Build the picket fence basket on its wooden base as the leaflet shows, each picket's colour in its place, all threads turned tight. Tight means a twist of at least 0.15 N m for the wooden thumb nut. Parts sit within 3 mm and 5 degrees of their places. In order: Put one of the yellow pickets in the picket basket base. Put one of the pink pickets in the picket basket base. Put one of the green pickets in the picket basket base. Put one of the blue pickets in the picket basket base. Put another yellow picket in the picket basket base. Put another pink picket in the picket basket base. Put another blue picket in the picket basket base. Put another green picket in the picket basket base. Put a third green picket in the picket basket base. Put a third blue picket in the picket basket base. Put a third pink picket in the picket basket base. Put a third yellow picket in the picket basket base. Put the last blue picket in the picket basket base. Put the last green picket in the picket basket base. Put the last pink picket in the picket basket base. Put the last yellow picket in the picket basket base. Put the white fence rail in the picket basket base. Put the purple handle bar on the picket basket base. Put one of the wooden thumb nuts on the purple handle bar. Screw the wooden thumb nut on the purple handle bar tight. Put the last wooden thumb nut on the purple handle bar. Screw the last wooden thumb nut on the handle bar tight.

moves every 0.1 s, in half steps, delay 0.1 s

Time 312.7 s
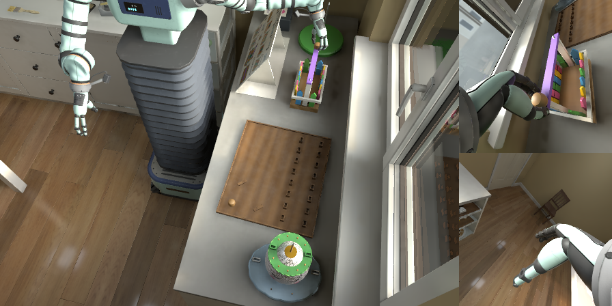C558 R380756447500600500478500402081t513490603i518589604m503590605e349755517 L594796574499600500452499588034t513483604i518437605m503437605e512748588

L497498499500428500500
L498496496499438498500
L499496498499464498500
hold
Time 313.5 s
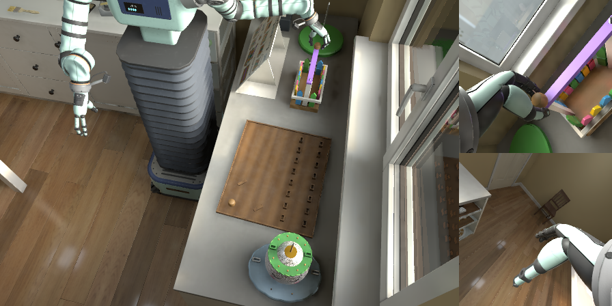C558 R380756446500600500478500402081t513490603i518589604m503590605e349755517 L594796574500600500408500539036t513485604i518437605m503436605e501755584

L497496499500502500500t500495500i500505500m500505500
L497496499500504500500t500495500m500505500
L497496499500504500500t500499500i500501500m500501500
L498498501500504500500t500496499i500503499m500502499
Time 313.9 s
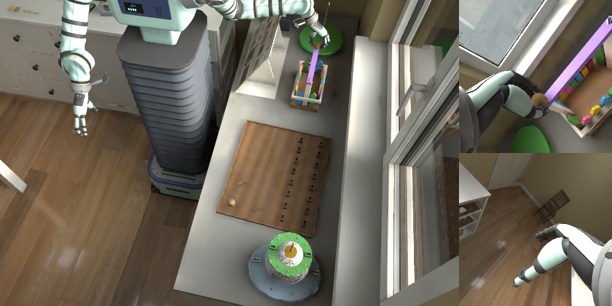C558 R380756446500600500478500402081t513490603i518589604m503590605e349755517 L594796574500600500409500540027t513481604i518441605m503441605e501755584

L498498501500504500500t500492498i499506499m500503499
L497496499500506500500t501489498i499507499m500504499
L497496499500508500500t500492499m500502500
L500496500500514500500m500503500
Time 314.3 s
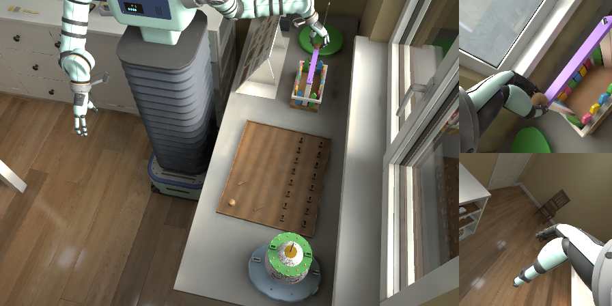C558 R380756446500600500478500402081t513490603i518589604m503590605e349755517 L594796574500600500410500544024t513478604i517442605m503442605e502754585

L498496501500534500500t500492498i500507498e520488508
L497496499500554500500
L498496501500566500500t500493498i500506499
L498496501500570500500i500505499m501502499
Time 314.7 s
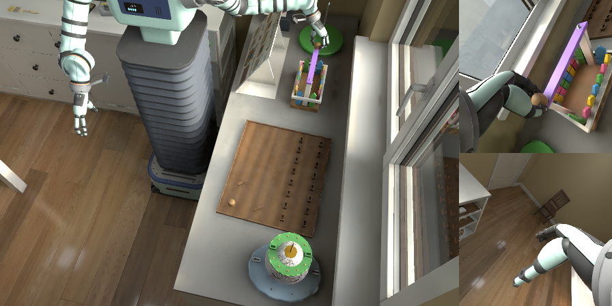C558 R380756446500600500478500402081t513490603i518589604m503590605e349755517 L594796574500600500428500570023t513478604i518442605m503443605e506752587

L498496501500572500500t500494499e561472501
L498496501500572500500
L497496499501572502500t500493499m500502499
L497496499501572502500
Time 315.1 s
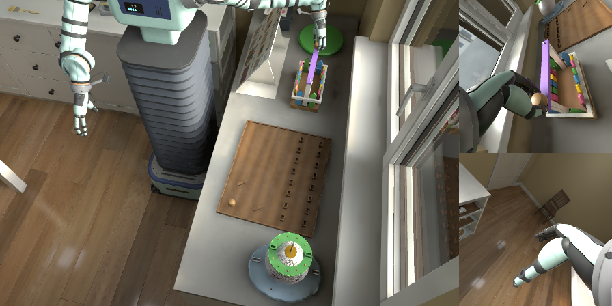C558 R380756446500600500478500402081t513490603i518589604m503590605e349755517 L594796574500600500476500597024t513478604i518442605m504442605e518745588

L498496501500568500500t500491498i500506499m500503499
L498496501502560499500
L497496499503536501500t500493498
L497496499501512502500
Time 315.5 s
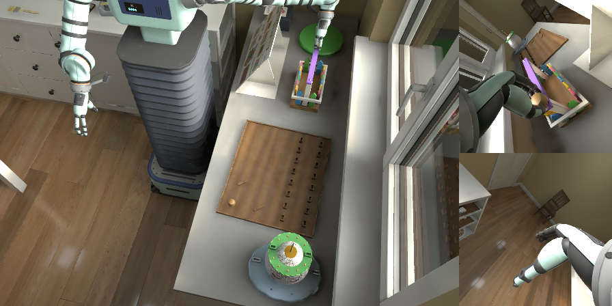C558 R380756446500600500478500402081t513490603i518589604m503590605e349755517 L594796574500600500520500598023t513478604i518442605m503442605e532737584

L497496499500502500500t501494499i500505499
hold
Lt500495499i500504499m500502499
L497496499500496500500t500498500i500501500m500501500
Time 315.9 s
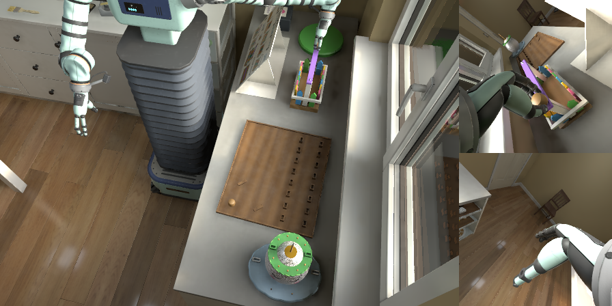C558 R380756446500600500478500402081t513490603i518589604m503590605e349755517 L594796574500600500526500597024t513479604i518442605m503443605e534737583

L497496499500490500500t500501500i500499500m500499500
L497496499500468500500t500501500m500498500
L497496499500444500500t500502500i500498500m500498500e449530519
L497496499500432500500t500502500i500497500m500497500
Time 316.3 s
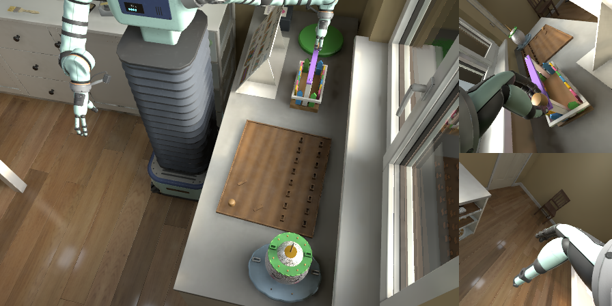C558 R380756446500600500478500402081t513490603i518589604m503590605e349755517 L594796574499600500508500600027t512480604i518441606m503441605e531738585

L497498499500426500500t500504500i500496500m500496500
L497498499499422498500i500496500
L497496499499422498500e428536504
L496496497500422500500t500502500i499499500m500499500
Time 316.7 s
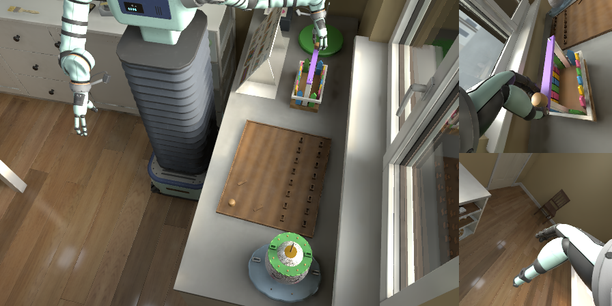C558 R380756446500600500478500402081t513490603i518589604m503590605e349755517 L594796574499600500452500588034t512483604i518437606m503437605e516745589

L498498496502424499500
L499498498501430497500e453530481
L499496498499438498500
L499496498499462498500
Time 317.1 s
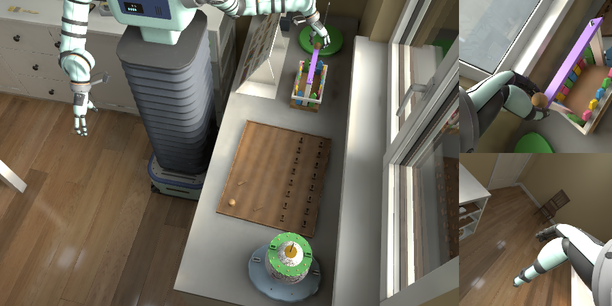C558 R380756446500600500478500402081t513490603i518589604m503590605e349755517 L594796574499600500416499554036t512485604i518436606m503437605e504752587

hold
hold
L497498499500502500500t500497500i500504500m500503500
L497498499500504500500t500495500i500506500m500505500
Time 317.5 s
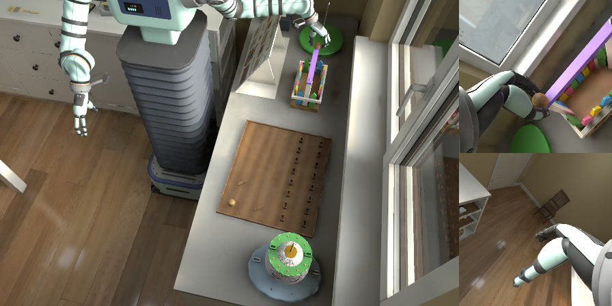C558 R380756446500600500478500402081t513490603i518589604m503590605e349755517 L594796574500600500408500539036t512485604i518436606m503437605e501754585

L497498499500506500500t500495500i500506500
Lt500498500i500502500m500501500
L498496501500504500500t501495499i500504499m500501500
L498496501500506500500t501491498i500506498m500502499
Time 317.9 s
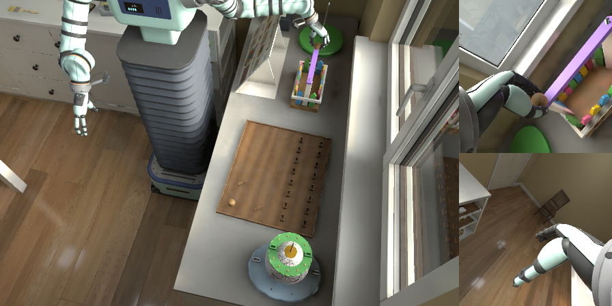C558 R380756446500600500478500402081t513490603i518589604m503590605e349755517 L594796574500600500409500541027t512480604i518441606m503441605e501754585

L497496499500508500500t501495499i500504499m500501500
L497496499500514500500m500501500
L498496501500534500500t500496499i500505499m500501500
L498496501500554500500t500495499m500502499e534480514
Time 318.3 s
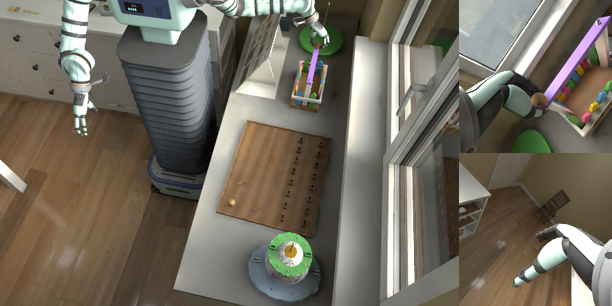C558 R380756446500600500478500402081t513490603i518589604m503590605e349755517 L594796574500600500414500551024t513478604i518442605m503441605e502753586

L498496501500566500500t499494499i500506499
L498496501500570500500t499493498i500507498m500502499
L498496501500572500500t500491498m500503499
L500496500500574500500i499507498
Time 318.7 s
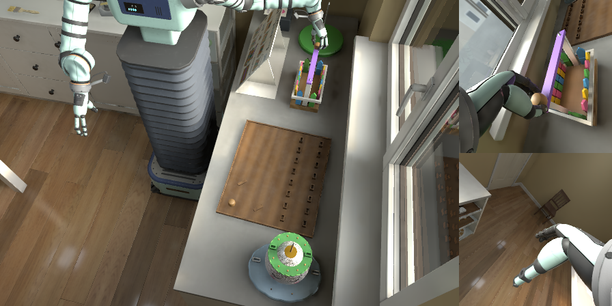C558 R380756446500600500478500402081t513490603i518589604m503590605e349755517 L594796574500600500450500586023t513478604i518443605m503442605e511747589

L498494501500572500500t500491498e571470485
L498494501500572500500
L499496498503570501500
L499494498503562501500
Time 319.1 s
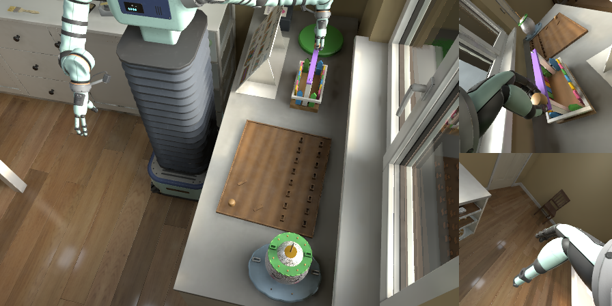C558 R380756446500600500478500402081t513490603i518589604m503590605e349755517 L594796574500600499503501600023t513478604i517442605m503442604e526741587

L497494499500538500500
hold
L497494499t499493499i500506499m501502500
Lt498495499i500505499m501501500
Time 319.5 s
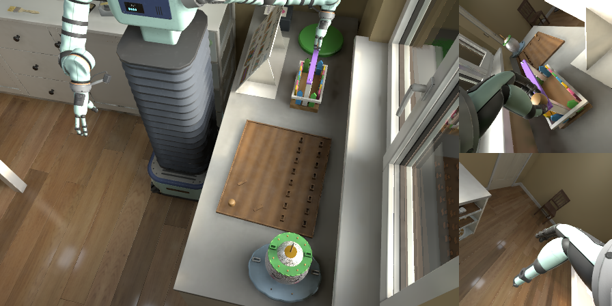C558 R380756446500600500478500402081t513490603i518589604m503590605e349755517 L594796574500600500526500597023t513478604i517443605m503443604e534736583

hold
hold
L499496498500496500500t500497500i500502500m500501500
L499496498500490500500t501500500i499500500m499500500
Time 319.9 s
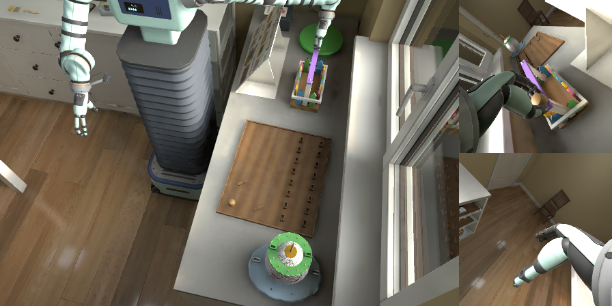C558 R380756446500600500478500402081t513490603i518589604m503590605e349755517 L594796574500600500525500597024t512478604i518442605m504442605e534736583

L497496499500468500500t500501500i500499500m500499500
L497496499500446500500t500501500i500498500m500498500
L497496499500432500500t500502500i500498500m500497500
L497498499500424500500t500503500i500497500m500497500e428538516
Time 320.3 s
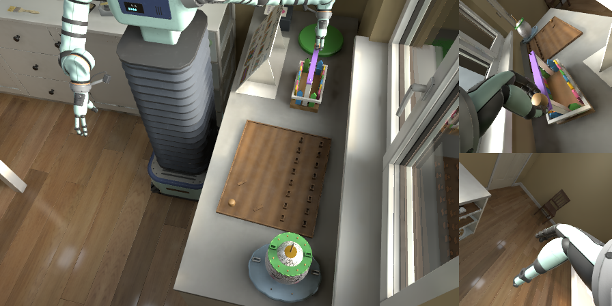C558 R380756446500600500478500402081t513490603i518589604m503590605e349755517 L594796574499600500495500600027t512480605i518440605m503440605e528739587

L497498499500422500500t500504500i500497500m500497500
L496498497499422498500
L496496497499422498500i500498500e433532500
L497496499499424498500m500499500
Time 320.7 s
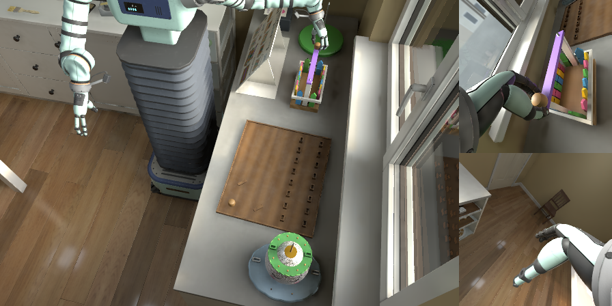C558 R380756446500600500478500402081t513490603i518589604m503590605e349755517 L594796574499600500439499579034t512484605i518437605m503437605e512747590

L499498498499430498500t500501500
L499498498500438500500e465526479
L498496496500462500500
L497496499
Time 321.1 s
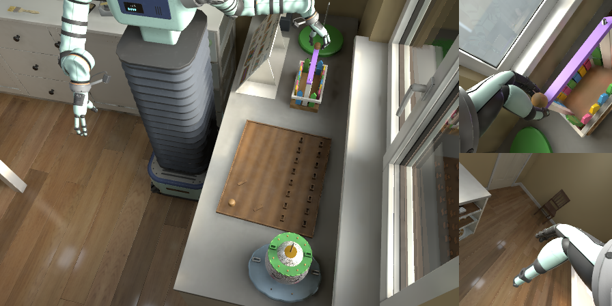C558 R380756446500600500478500402081t513490603i518589604m503590605e349755517 L594796574499600499409500541036t512485605i518436605m503437605e502753587

hold
hold
L500498500500502500500t500497500i500503500m500503500
L500496500500504500500t500494500i500505500m500505500
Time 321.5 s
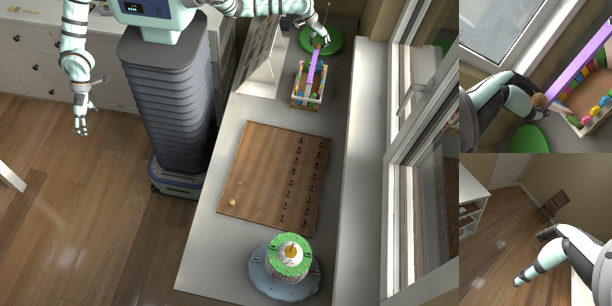C558 R380756446500600500478500402081t513490603i518589604m503590605e349755517 L594796574500600499408500539036t512485605i518436605m503437605e501753586

L497496499502504499500i500505500
L497496499502504499500t500498500i500501500m500501500
L497496499500504500500t501495499i500504499m500502500
L497496499500506500500t501491498i500507498m500503499
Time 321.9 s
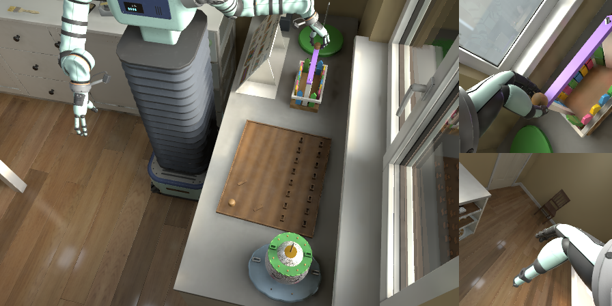C558 R380756446500600500478500402081t513490603i518589604m503590605e349755517 L594796574500600500409500542027t512480605i518440606m503441605e501753587

L500496500500508500500t501489497i500508498
L500496500500514500500m500504499
L497496499500534500500
L497496499500554500500
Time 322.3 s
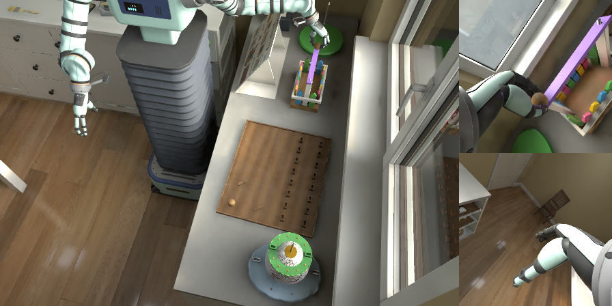C558 R380756446500600500478500402081t513490603i518589604m503590605e349755517 L594796574500600500414500551023t513478604i518442605m503442605e503752587

L498496501500566500500e545476509
L498496501500572500500
L500496500498572501500
L498496501500572500500
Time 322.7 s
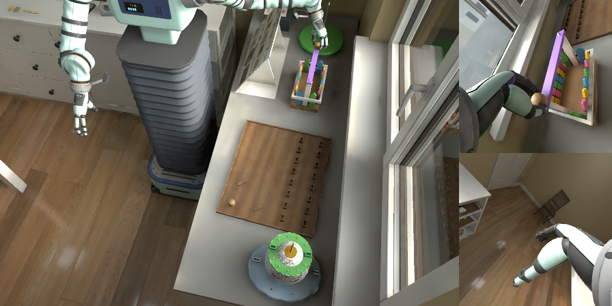C558 R380756446500600500478500402081t513490603i518589604m503590605e349755517 L594796574500600500450500587023t514478604i518442605m503442605e511747590

L498496501500572500500
L499496498501572502500
L499496498503570501500
L498496501503562501500t498491498
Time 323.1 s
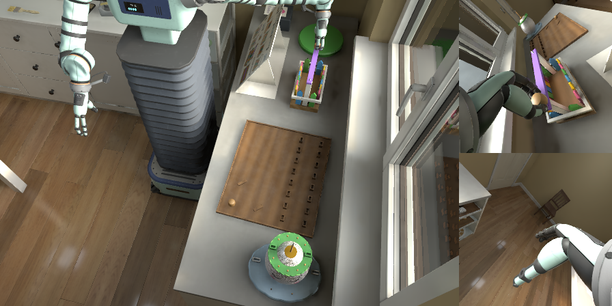C558 R380756446500600500478500402081t513490603i518589604m503590605e349755517 L594796574500600500503500600023t514478604i518442605m503443605e526739588

L497494499501536502500
L497494499500512500500
hold
hold
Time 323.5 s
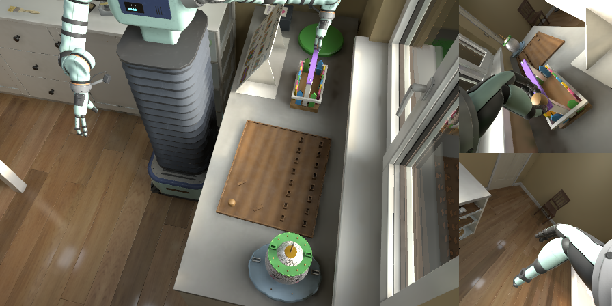C558 R380756446500600500478500402081t513490603i518589604m503590605e349755517 L594796574500600499526501597023t513478604i518443605m503442605e534735584

hold
hold
L497496499500496500500t500495499i500503499m500502499
L497496499500490500500t501500500i500500501m500501500
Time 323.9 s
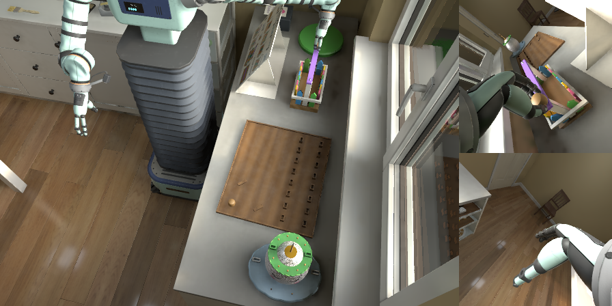C558 R380756446500600500478500402081t513490603i518589604m503590605e349755517 L594796574500600500525500597023t512478604i518443605m503442605e534735584

L497496499502468499500t500501500i500499500m500499500e470520515
L499496498502444499500t500502500i500498500m500498500
L497496499500422500500t500502500m500497500
L496496500500404500500t500503500i500497500m500497500e411542522
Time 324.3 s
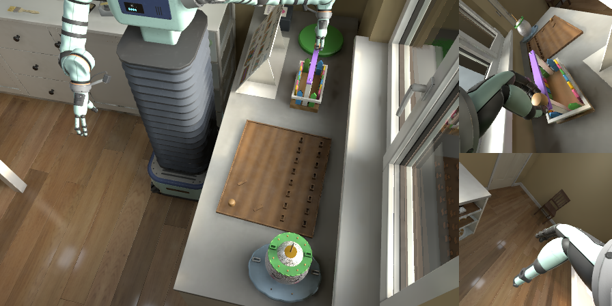C558 R380756446500600500478500402081t513490603i518589604m503590605e349755517 L594796574500600501493499600027t513480604i518440605m503441605e528739587

L496498497500396500500t500503500i500497500m500497500
L498498496499398498500t500503500m500497500
L498498496498414496500m500498500e434534493
L498496496498432496500t500502500
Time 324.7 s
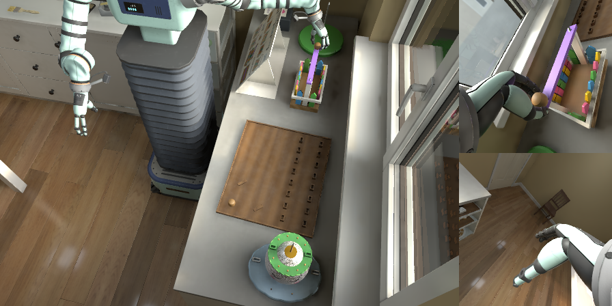C558 R380756446500600500478500402081t513490603i518589604m503590605e349755517 L594796574499600501432498573033t512483604i518438605m503437605e509747591

L498498496499462498500
L499498498500488500500
L498498501500498500500i500499500
hold
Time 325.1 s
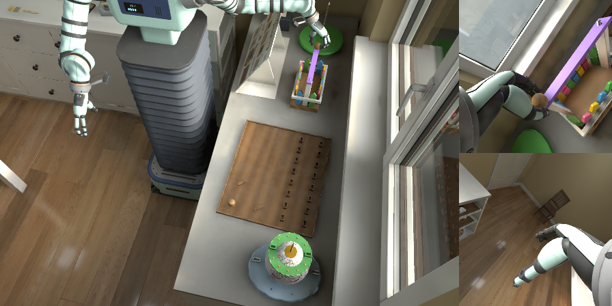C558 R380756446500600500478500402081t513490603i518589604m503590605e349755517 L594796574500600500412500548035t512484604i518437605m503436605e503751589

Lt500498500i500502500m500503500
L499496498500502500500t500496500i499505500m500505500
L499496498500504500500t500496500
L497498499500504500500t500496500i500504500m500504500
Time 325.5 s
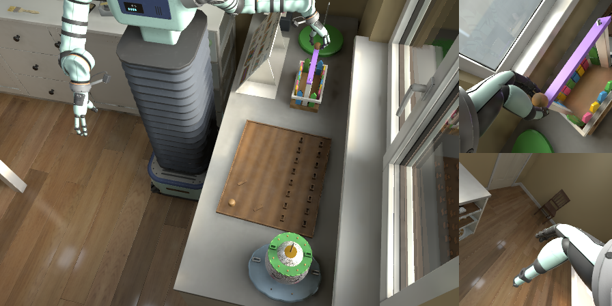C558 R380756446500600500478500402081t513490603i518589604m503590605e349755517 L594796574500600500413500549030t512482604i518440605m503440605e503751589

L497498499500504500500t500499500i500501500m500501500
L498496501500504500500t501495499i500503499m501501499
L498496501500506500500t501491498i500506499m501502499
L497496499500508500500t501491498m500503499
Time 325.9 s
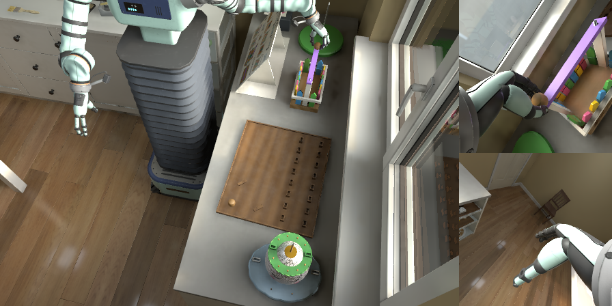C558 R380756446500600500478500402081t513490603i518589604m503590605e349755517 L594796574500600500414500551025t513479604i518441605m503442605e503750589

L497496499500514500500t500491498i500507498m500504499
L499496498500534500500
L497496499500554500500i499508498e536482504
L498496501500566500500i499507499
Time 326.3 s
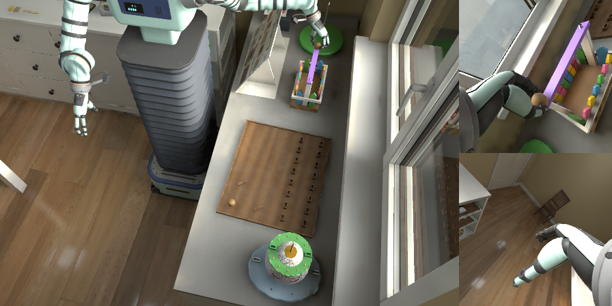C558 R380756446500600500478500402081t513490603i518589604m503590605e349755517 L594796574499600500426500567023t513478604i518442605m503443605e506748590

L498496501500570500500
L498496501500568500500
L498496501500562500500
L498496501500536500500
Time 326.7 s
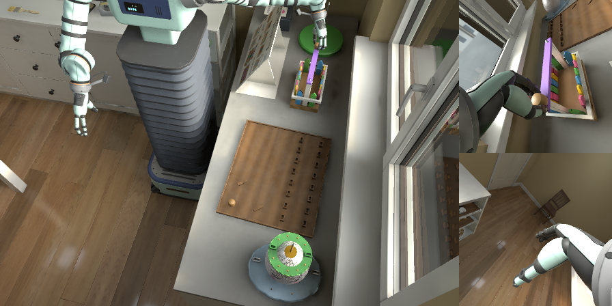C558 R380756446500600500478500402081t513490603i518589604m503590605e349755517 L594796574500600499470500595023t513478604i517442605m503443605e517743590

L497496499502512499500
L497494499
hold
hold
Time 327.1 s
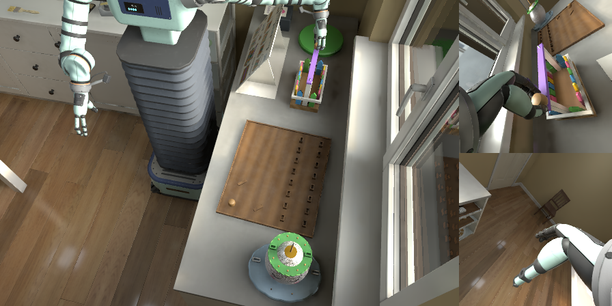C558 R380756446500600500478500402081t513490603i518589604m503590605e349755517 L594796574500600500480500598023t513478604i517442605m503443605e522741590

hold
L498496501500496500500t499496499i500503499m500502500
L498496501500488500500t500499500i500501500m500501500
L497496499500468500500t500501500i500499500m500499500e472518503
L497496499500444500500t500502500i500498500m500498500
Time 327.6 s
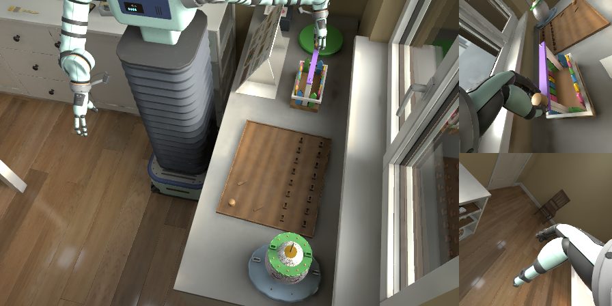C558 R380756446500600500478500402081t513490603i518589604m503590605e349755517 L594796574500600500476500597024t513479604i518442605m503442605e521741590

L497498499500422500500t500502500i500498500m500497500
L497498499500408500500t500503500i500497500m500497500e428532500
L498496496499416498500i500497500m500497500
L498494496499434498500i500497500
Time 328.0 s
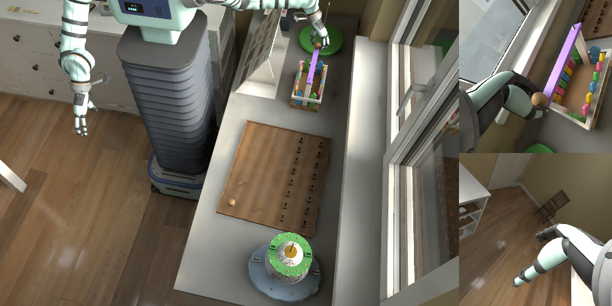C558 R380756446500600500478500402081t513490603i518589604m503590605e349755517 L594796574499600500423499564031t513482604i518439605m503439605e508747591

L499496498499462498500t500502500m500498500
Lt500502500
hold
hold
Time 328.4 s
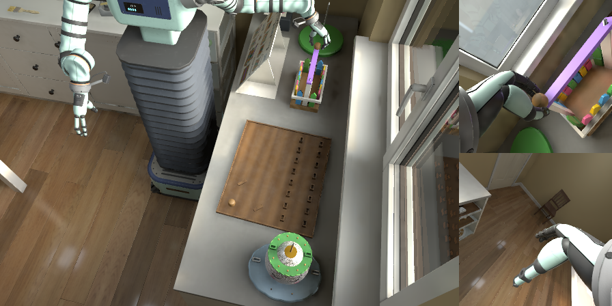C558 R380756446500600500478500402081t513490603i518589604m503590605e349755517 L594796574500600499410500543035t513484604i518436605m503437605e502750590

Lt500498501i500503500m500503500
Lt500496501i500506500m500505500
L497496499501502502500t500495500m500505500
Lt500495500i500506500m500505500
